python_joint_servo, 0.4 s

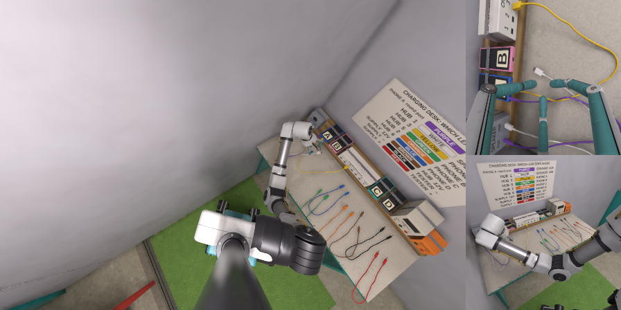R joints 25 -7 0 88 -37 -101 -116, 587 -354 91, 16 -49 -86, -25 82 -52, 28, tips 0 -21 200, 18 10 200, -18 10 200. Torso joints 488. Base. Camera 31 9 1142, 35 9 -93, 24 -97 0
arm.servo_j([0.441, -0.118, 0.002, 1.535, -0.646, -1.763, -2.030])
arm.gripper.move(0.028)
arm.move_thumb(0.000, -0.021, 0.200)
arm.move_index(0.018, 0.010, 0.200)
arm.move_middle(-0.018, 0.010, 0.200)
torso.move(0.488)
base.move(0.000, 0.000, 0.000)

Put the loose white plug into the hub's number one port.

arm.servo_j([0.435, -0.099, 0.014, 1.527, -0.619, -1.735, -2.050])
arm.move_index(0.017, 0.010, 0.199)
arm.move_middle(-0.019, 0.011, 0.199)
